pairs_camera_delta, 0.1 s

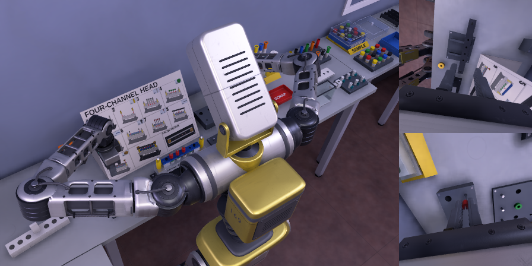R 148 -147 1619, -3 65 76, 56 64 -52, 12. L -299 118 1240, -3 65 76, -56 -64 52, 36. Base. Camera 1216, 3 -65 -76

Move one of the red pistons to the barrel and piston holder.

R: position x=+0 y=+3 z=+4 grip=-12 | L: rotation rx=+0.0 ry=+0.0 rz=-0.1 | base forward=+0 left=+0 turn_left=+0.0
